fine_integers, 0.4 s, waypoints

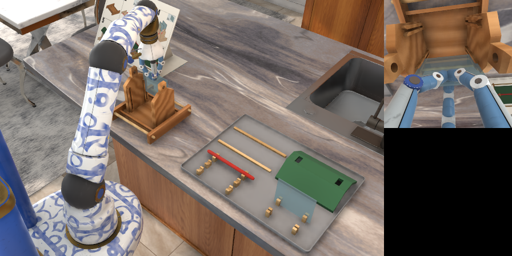R 545 235 1081, 5 0 -100, 57 82 2, 0, tips 0 -7 145, 6 1 145, -7 5 147. Base. Camera -276 -690 1941, 55 50 -67, 67 -74 0
54495,23522,108136,9236,29539,150,0,0,-675,14497,602,126,14518,-688,533,14675,0,0,0

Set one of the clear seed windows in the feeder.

54498,23497,104195,9240,29544,143,3199,0,1612,12904,-2335,-1321,11889,2549,-1420,11684,3,-14,0
